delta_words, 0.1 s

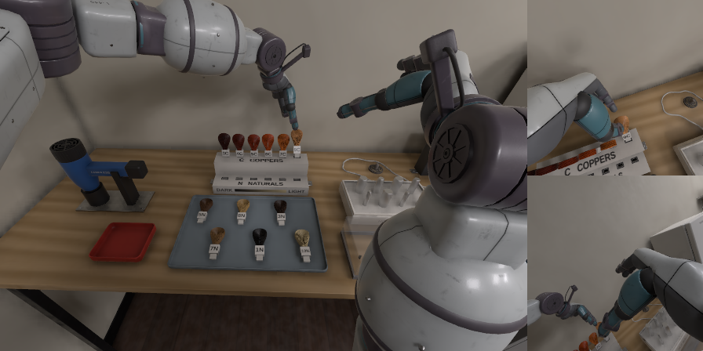R 195 139 401, -36 39 84, 80 -33 50, 119, tips 21 -14 152, 30 130 154, 6 130 155. L 99 357 714, 33 90 -28, -2 -29 -96, 16, tips 22 -32 153, 23 -84 155, 9 -54 92. Camera 540, 0 63 78, 100 0 0

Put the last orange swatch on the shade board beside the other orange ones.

R right 0t500500500 L right 4 down 11 near 5 close 2t500498499i500502499m500500500
